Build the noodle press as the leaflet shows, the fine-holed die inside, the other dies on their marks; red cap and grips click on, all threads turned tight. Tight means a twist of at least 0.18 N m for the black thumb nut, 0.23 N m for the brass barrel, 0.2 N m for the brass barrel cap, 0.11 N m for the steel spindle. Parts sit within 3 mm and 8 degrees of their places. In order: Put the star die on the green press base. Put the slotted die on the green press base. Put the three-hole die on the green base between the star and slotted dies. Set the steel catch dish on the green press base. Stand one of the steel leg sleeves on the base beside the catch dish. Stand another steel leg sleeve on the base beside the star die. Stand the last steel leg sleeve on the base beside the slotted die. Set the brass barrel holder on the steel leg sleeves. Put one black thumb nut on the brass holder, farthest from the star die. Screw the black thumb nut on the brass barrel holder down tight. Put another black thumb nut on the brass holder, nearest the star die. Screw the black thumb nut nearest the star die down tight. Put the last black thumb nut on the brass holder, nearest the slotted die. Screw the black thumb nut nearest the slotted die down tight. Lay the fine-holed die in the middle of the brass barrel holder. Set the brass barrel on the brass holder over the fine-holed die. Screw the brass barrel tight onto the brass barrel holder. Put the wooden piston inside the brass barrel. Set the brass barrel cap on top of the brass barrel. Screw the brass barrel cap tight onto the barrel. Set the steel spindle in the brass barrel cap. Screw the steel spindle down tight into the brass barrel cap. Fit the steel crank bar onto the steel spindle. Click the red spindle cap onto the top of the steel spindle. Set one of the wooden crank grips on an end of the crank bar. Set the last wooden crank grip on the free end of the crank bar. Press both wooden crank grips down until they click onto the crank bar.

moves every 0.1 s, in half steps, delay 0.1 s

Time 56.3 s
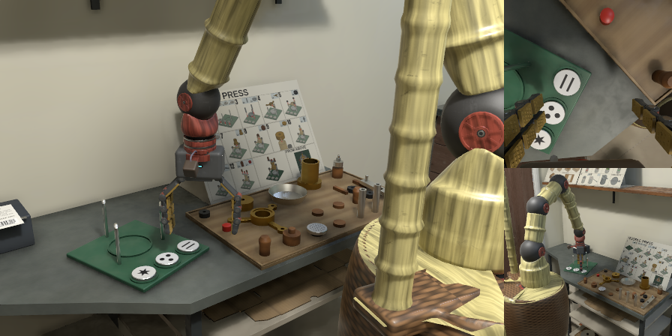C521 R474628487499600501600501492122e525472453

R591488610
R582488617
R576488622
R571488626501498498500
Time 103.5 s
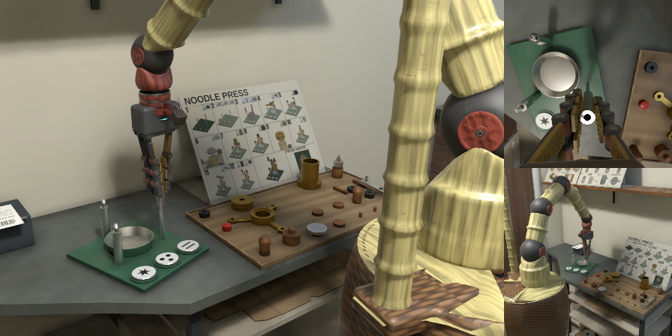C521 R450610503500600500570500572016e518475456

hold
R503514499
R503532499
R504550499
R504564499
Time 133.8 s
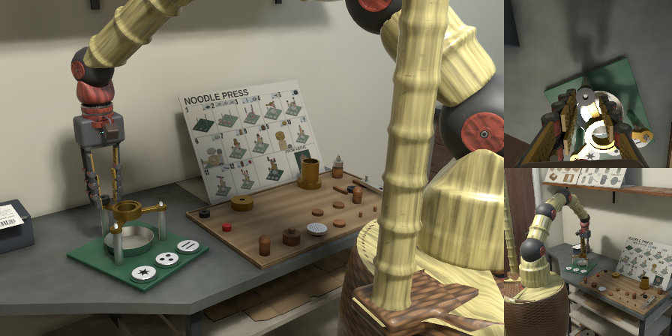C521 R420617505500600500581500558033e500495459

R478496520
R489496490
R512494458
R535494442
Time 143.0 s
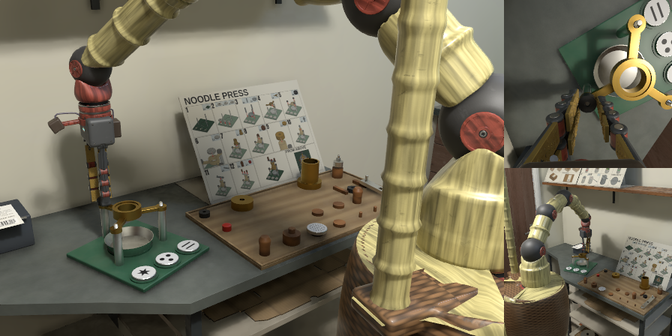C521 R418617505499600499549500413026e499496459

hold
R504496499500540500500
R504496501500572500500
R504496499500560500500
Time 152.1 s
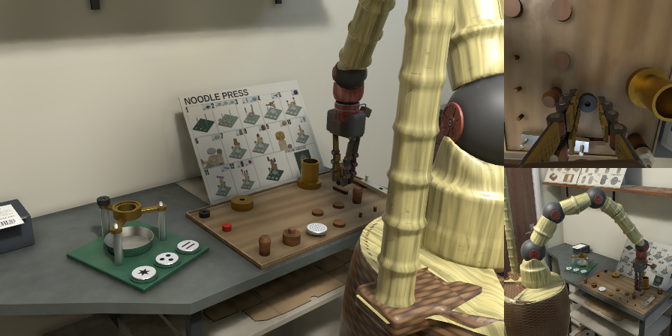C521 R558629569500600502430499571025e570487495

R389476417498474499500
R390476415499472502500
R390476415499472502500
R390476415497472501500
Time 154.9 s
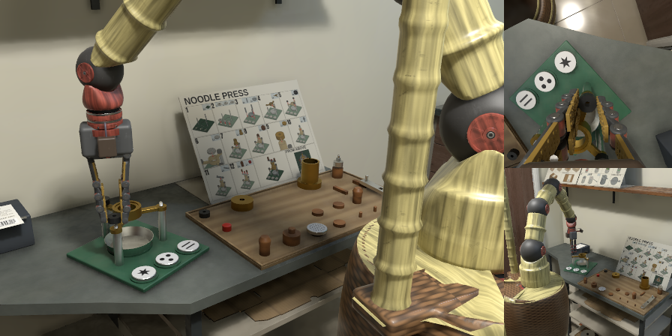C521 R432613476499600500404499473025e509478443

hold
hold
R504496499
hold
hold
R504496499
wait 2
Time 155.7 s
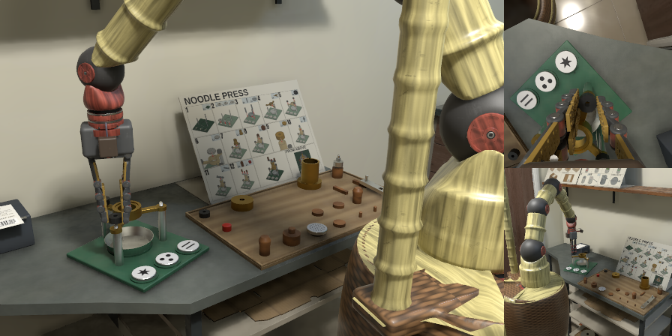C521 R432613476499600500404499473025e509478443

R502500501
R501504503
R501506503
R502506501
R503506499
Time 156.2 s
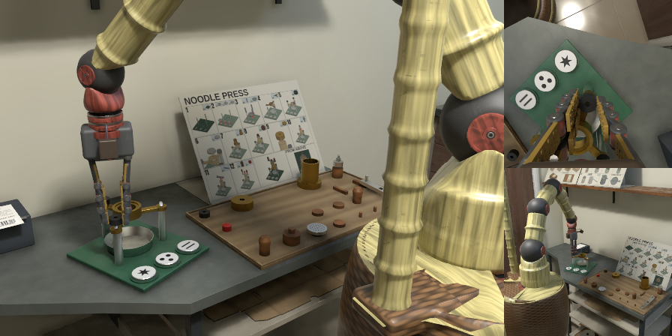C521 R432614477499600500404500473025e508479444

R503508499
hold
Re485502506
hold
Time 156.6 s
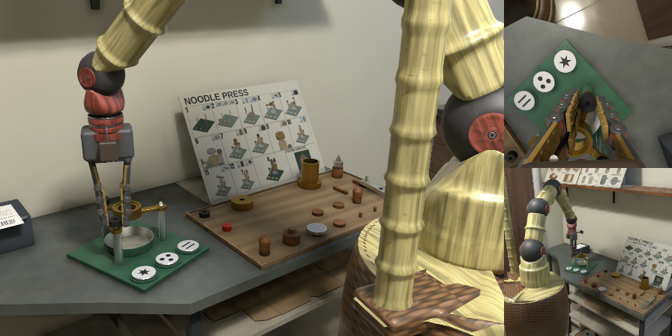C521 R432615477499600500404499473025e507480444

hold
R504500499500546500500
R503500499500592500500
R503500499502616501500
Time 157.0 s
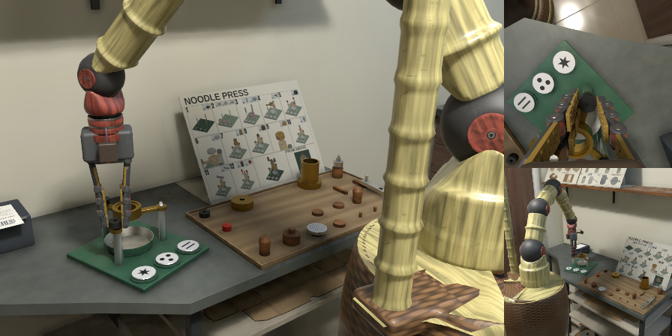C521 R432616477499600500401499483025e507479444

R503500499502620501500
R503500499500620500500
R502500501500620500500
R504500501500620500500
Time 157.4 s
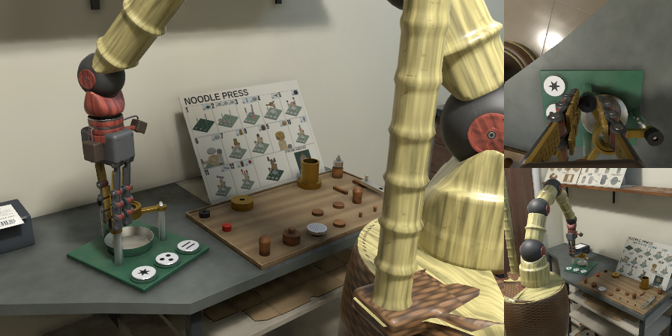C521 R432616477499600501421499561025e507479444

R503500499500620500500
R503500499500620500500
R503500499500612500500
R502500501502574501500
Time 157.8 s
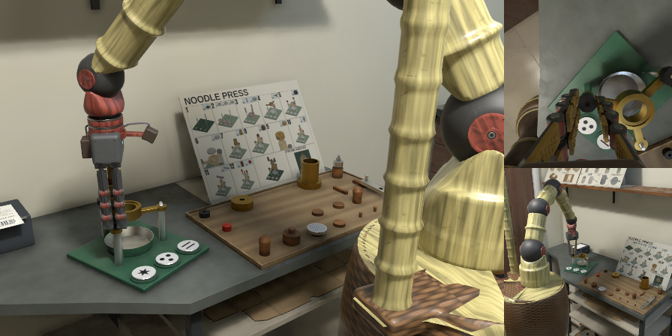C521 R432616477500600501492499600025e507480444

hold
hold
hold
R502498501500500500510
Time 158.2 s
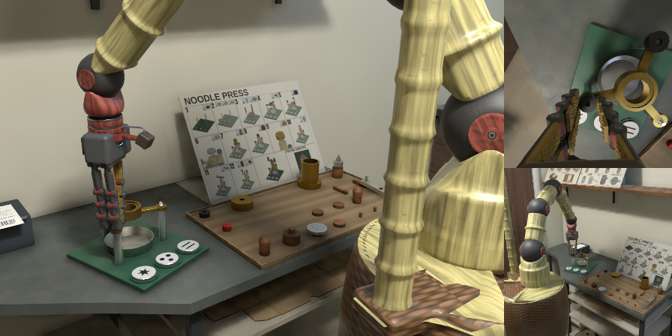C521 R432616477500600501524499597025e507480444

R502498501500500500508
hold
hold
R503498499
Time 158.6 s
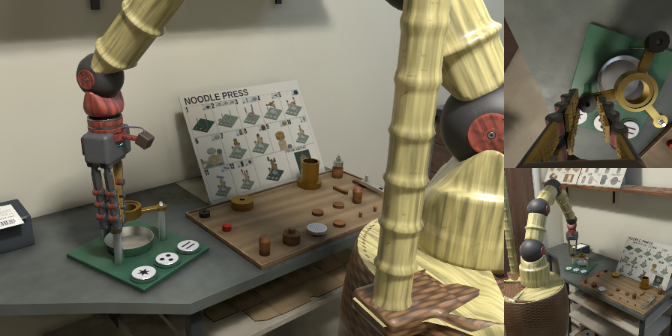C521 R432616477500600501524499597030e507480444

hold
R517496493
R542500489
R547502493
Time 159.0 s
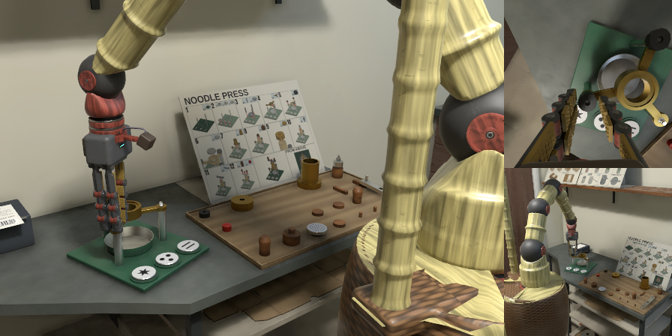C521 R434616476500600501524499597033e507479444

R527500503
R492498512
R464498513
R445498517
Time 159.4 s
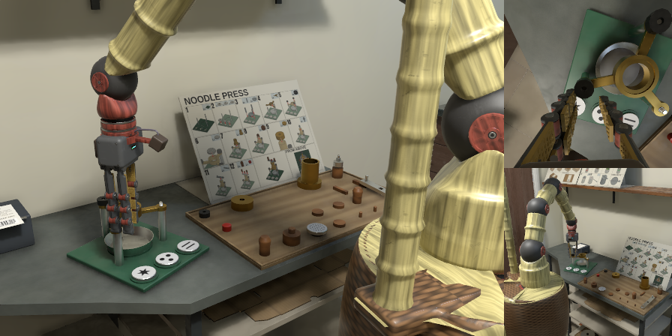C521 R437617476500600500524500597034e510478444

R440496520
R457496508
R482494492
R518494479
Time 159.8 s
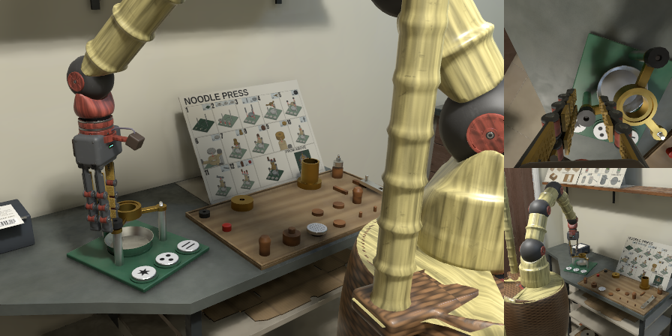C521 R427617479501600500524500597033e504483446

R554494472
R566494480501500503500
R555496494
R533496503
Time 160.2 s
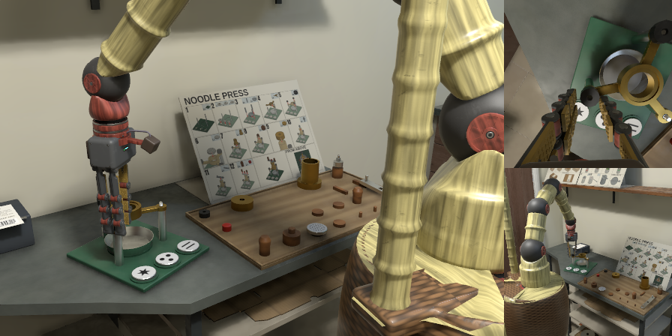C521 R436617475499600501525499597033e508478443

R509498511
R487498514
R466498514
R450496517
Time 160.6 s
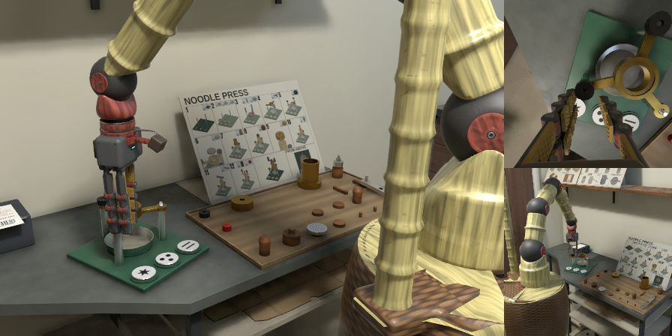C521 R437617476500600500524500597034e510478444

R443496518
R457496508
R482494492
R518494479
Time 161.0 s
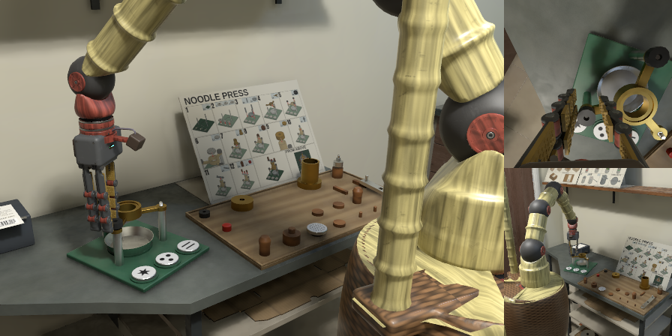C521 R427617479500600500524500597033e504483446

R554494472
R566494480
R558494492
R532494505
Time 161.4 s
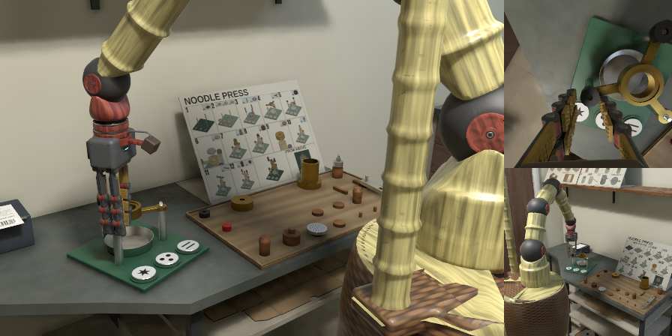C521 R436617475499600501524499597033e508478443

R511498512
R487500514
R466498514
R450496517
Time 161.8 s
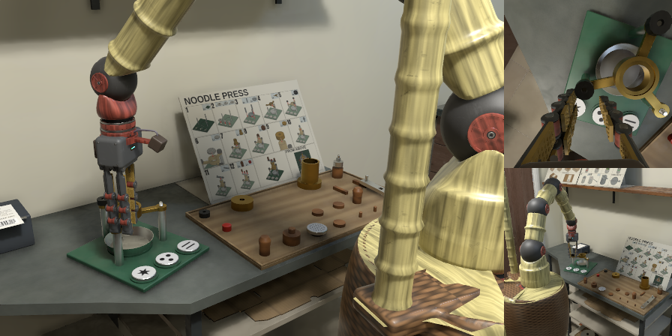C521 R437617476500600500524500597034e510478444

R443496518
R457496508
R482494492
R517494481
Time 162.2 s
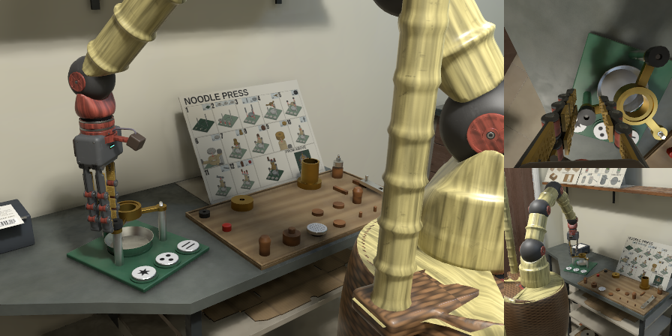C521 R427617479500600500524500597033e504483446

R553494474
R566494480
R555496494
R530496504
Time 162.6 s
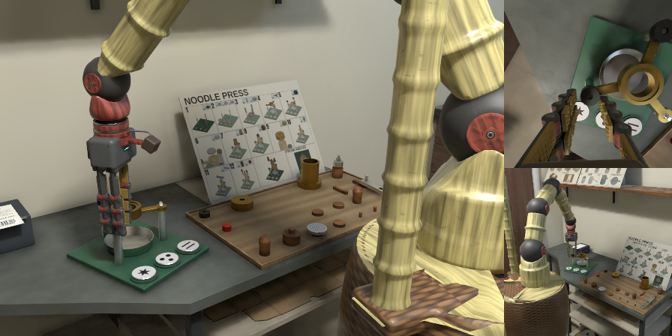C521 R436617475499600501525499597033e509478443

R509498511
R487498514
R466496514
R450496517
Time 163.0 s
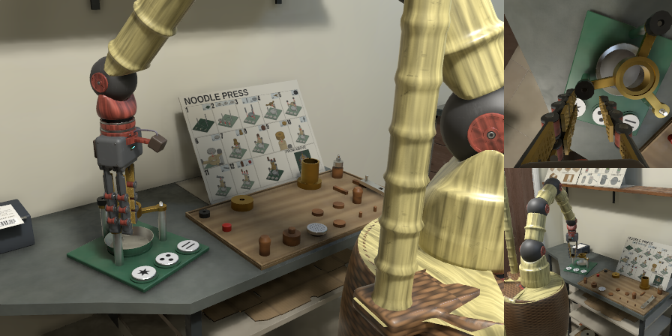C521 R437617477500600500524500597034e510478444

R443496518
R457496508
R482496492
R518494479
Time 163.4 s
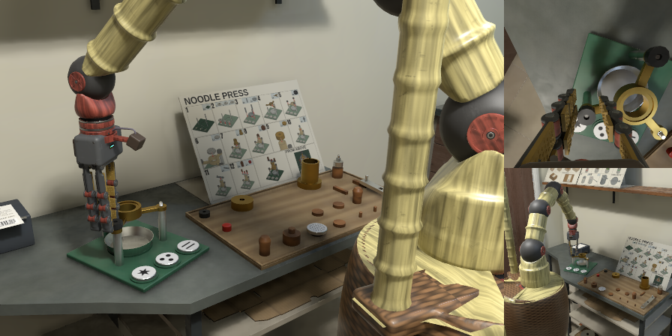C521 R427617479500600500524500597033e504483445

R554494472
R566494480
R555496494
R530496504
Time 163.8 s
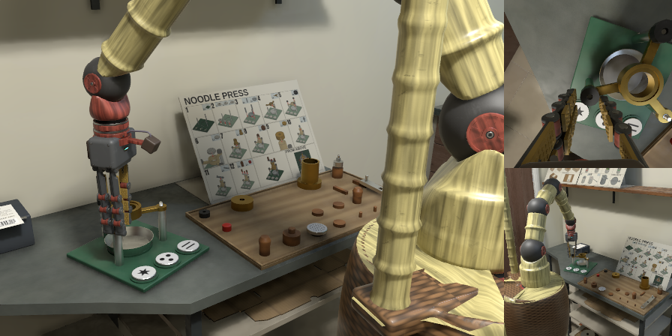C521 R436617475499600501525499597033e509478443

R511498512
R487498514
R466496514
R450496517
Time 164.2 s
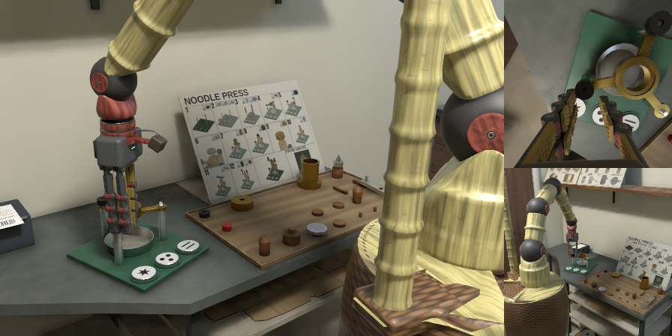C521 R437617476500600500524500597034e510478444

R445496519
R457496508
R482496492
R515494480
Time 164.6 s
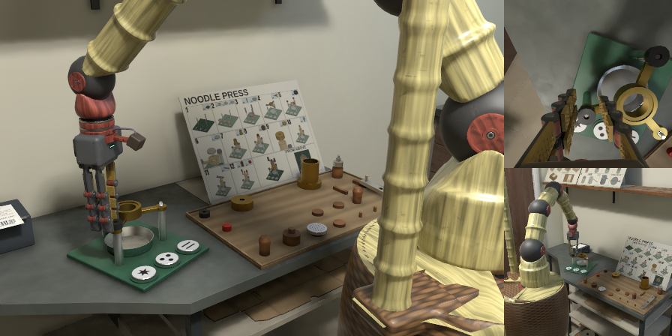C521 R427617479500600500524500597033e504483446

R554494472
R566494480
R555496494
R532496505
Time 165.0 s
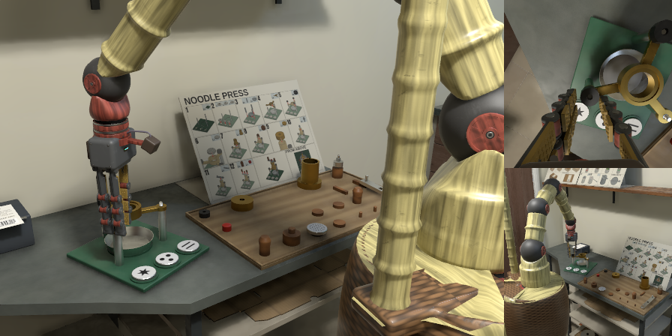C521 R436617475499600501525499597033e509478443

R511498512
R487498514
R466496514
R450496517
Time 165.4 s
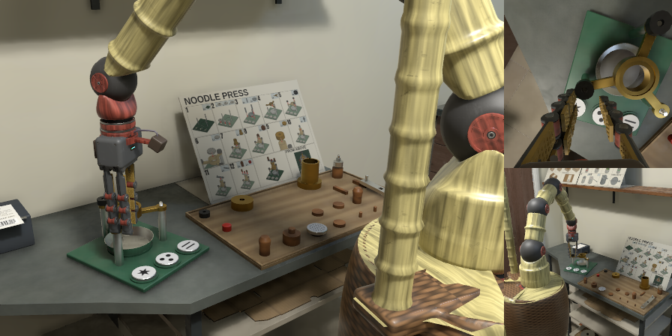C521 R437617476500600500524500597034e510478444

R443496518
R457494508
R482494492
R517494481
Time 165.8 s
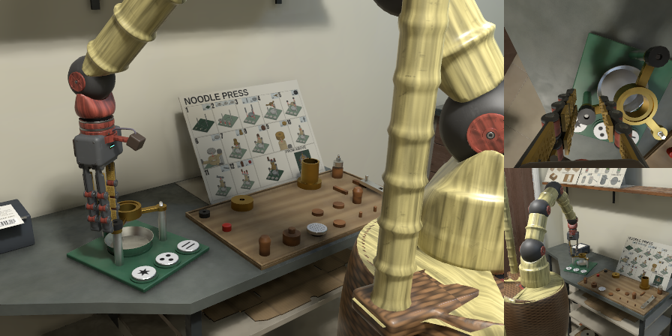C521 R427617479500600500524500597033e504483446

R554496472
R566494480
R555496494
R532496500
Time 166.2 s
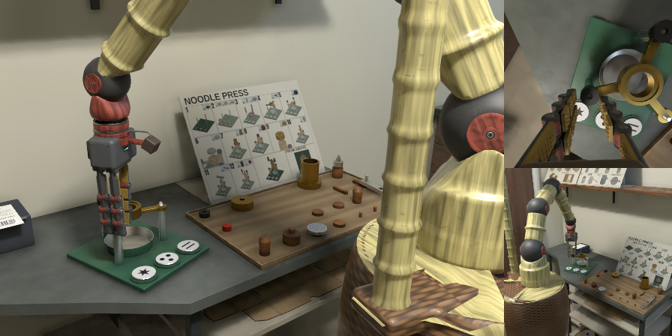C521 R436617475499600501525499597033e509478443

R514498503
hold
hold
hold
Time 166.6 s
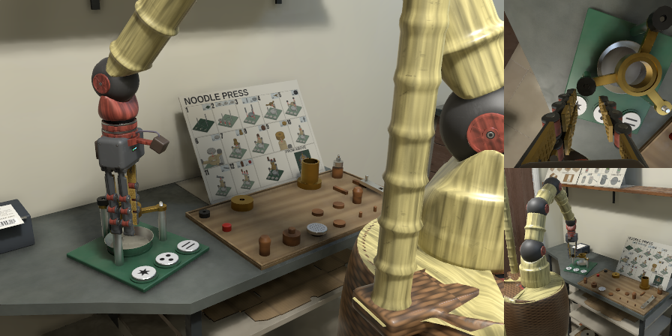C521 R438617475499600501524499597033e510477443

hold
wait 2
R503496499
hold
hold
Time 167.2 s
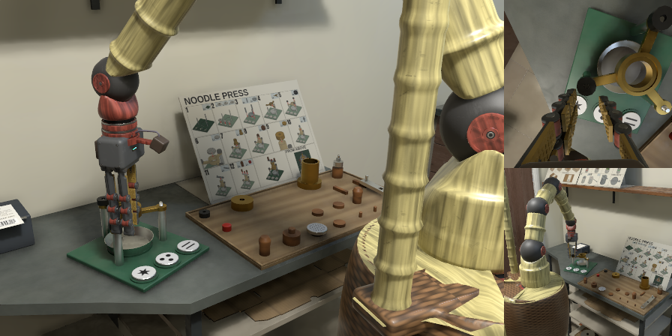C521 R439617475499600501524499597033e510477443

R501496504
R494496511
R476496513
R459496513
R445496517
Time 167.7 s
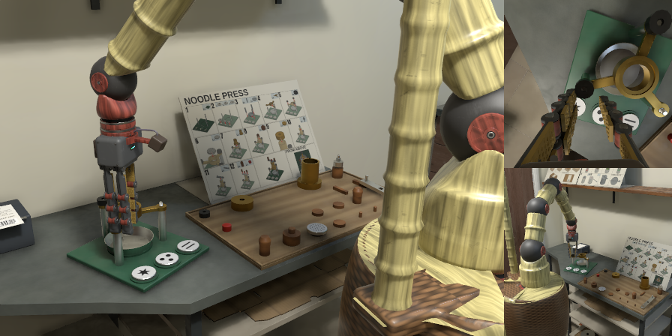C521 R437617476500600500524500597034e509478444

R448496516
R468496500
R497496484
R536494474
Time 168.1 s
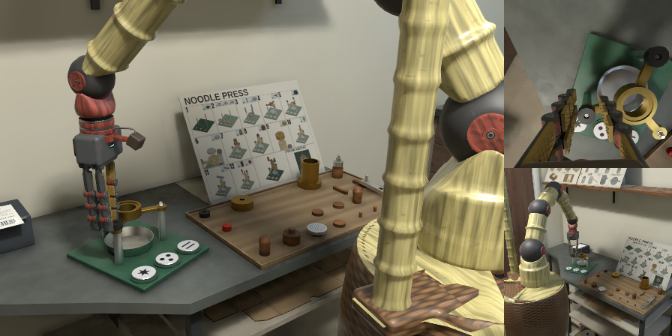C521 R427617478500600500524500597033e504483445

R561492477
R555494489
R529496502
R492498510
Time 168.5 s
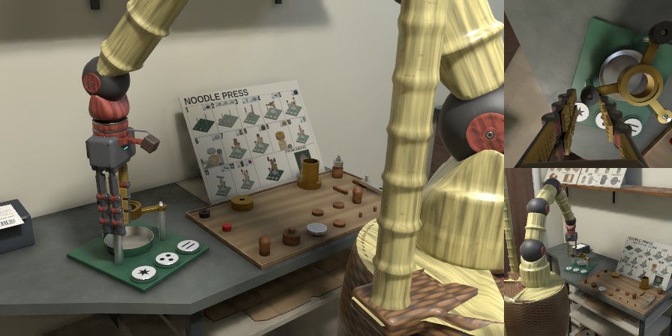C521 R435617475499600501525499597033e509478443

R473500512
R477498507
hold
hold
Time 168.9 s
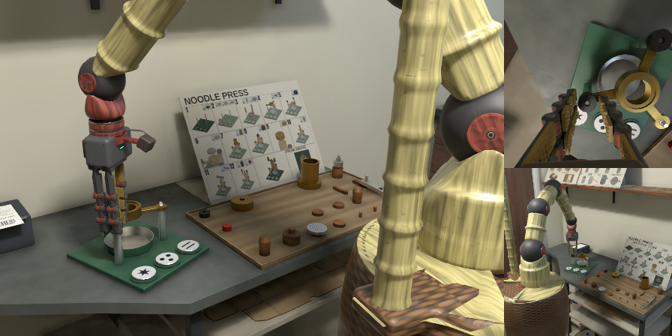C521 R432617477500600501524499597033e507480444

hold
R503496499500500500467
hold
hold
